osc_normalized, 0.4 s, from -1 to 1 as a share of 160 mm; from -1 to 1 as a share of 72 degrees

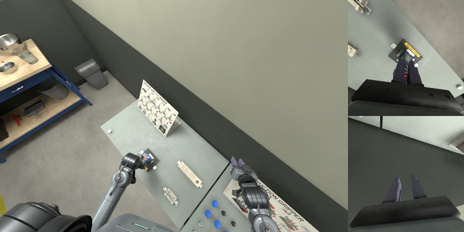R 363 -300 314, 71 0 -71, 0 100 -1, 30. L 213 232 169, 0 0 -100, -5 100 0, 13. Base. Head 15 64. Camera 220 16 992, 42 11 -90, 26 -97 0

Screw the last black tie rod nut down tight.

[0.000, 0.000, 0.000, 0.000, 0.000, 0.000, 0.37, 0.038, -0.055, -0.001, -0.001, 0.001, 0.714, 0.72, 0.000, 0.000, 0.000, 0.000, 0.000]
